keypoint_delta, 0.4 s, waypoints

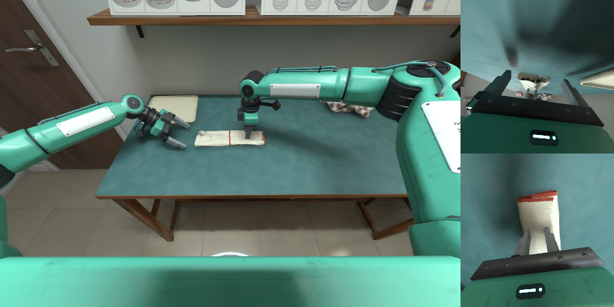R 73 472 504, 0 100 0, 2 0 -100, 30. L -190 474 493, 74 68 2, -3 -1 100, 108. Base. Head 0 50. Camera 1282, 0 77 64, 100 0 0

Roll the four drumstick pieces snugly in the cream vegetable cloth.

R499493499500500510500500490 L512486500490511492489511508 B500500500 E500499
